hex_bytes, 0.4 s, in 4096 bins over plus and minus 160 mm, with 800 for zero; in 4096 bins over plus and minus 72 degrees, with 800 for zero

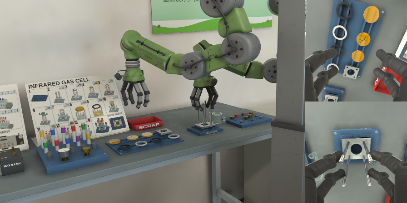R 216 352 1444, 0 100 0, -89 0 -45, 42, tips 18 -28 147, 18 29 146, -18 29 146, -18 -28 146. L -88 294 1332, 0 100 0, -66 0 75, 65, tips 18 41 147, 18 -40 146, -18 -40 146, -18 40 146. Base. Camera 467, -1 21 98, 100 5 0

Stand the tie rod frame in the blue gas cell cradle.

8007FF866800800800C958008008008008008008008008008008008008008008008008008007B7800800800800800800800800800800800800800800800
